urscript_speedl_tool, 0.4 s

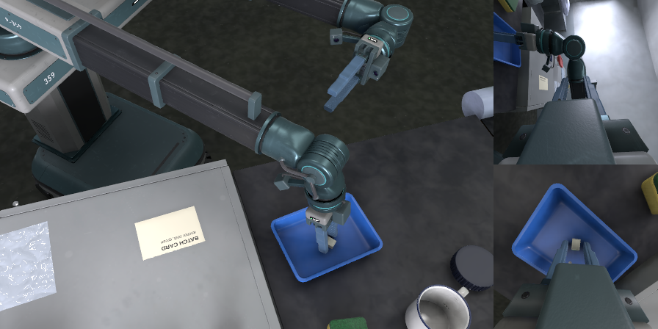R 173 803 366, 18 98 -11, -54 0 -84, 30. L 160 570 530, -59 0 -81, 0 -100 0, 30. Camera 820, 1 83 56, 100 -1 0

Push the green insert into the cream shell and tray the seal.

speedl(in_tool([0.001, 0.001, -0.024, 0.00, 0.34, 0.00]), a=5) # right
rq_move(159) # right
speedl(in_tool([0.000, 0.000, 0.000, 0.00, 0.00, 0.00]), a=5) # left
rq_move(159) # left
